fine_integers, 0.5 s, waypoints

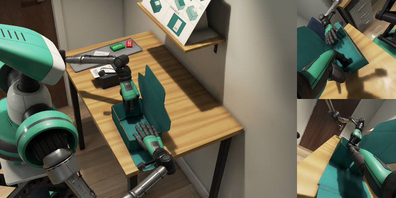R 444 -109 11, -4 56 -83, 12 82 56, 27, tips 51 105 75, 26 140 101, 4 154 102, -17 145 97, -40 124 84. L 467 113 60, 2 10 -99, 6 99 10, 14, tips 15 -33 122, 23 -62 124, 6 -63 123, -10 -42 57, -22 -41 52. Base. Camera -45 -1075 1255, 35 66 -66, 89 -45 2
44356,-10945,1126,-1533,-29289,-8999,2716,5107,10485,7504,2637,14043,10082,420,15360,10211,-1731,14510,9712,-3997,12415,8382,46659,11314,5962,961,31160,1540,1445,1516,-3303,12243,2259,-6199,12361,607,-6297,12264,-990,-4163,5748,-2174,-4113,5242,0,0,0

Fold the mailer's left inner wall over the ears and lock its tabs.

44256,-10973,-17,-1556,-29225,-8810,2911,5014,10336,7780,2710,14330,9709,478,15321,10181,-1724,14524,9696,-3938,12073,8811,46729,11405,5353,1045,31358,-865,52,1818,-6159,11146,2180,-4933,12001,517,-5197,11884,-990,-4263,5648,-2197,-4214,5075,-3,-1,1
